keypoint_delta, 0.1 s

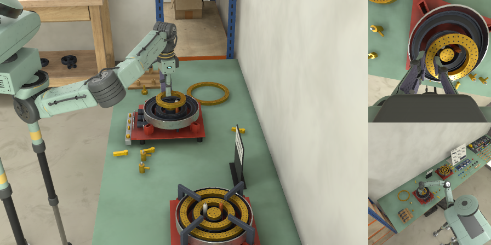R -79 862 1520, 0 100 0, 31 0 -95, 18. Base. Camera 1005, -1 56 83, 100 1 0

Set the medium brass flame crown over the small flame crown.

R498502497508500488497500523 B500500500
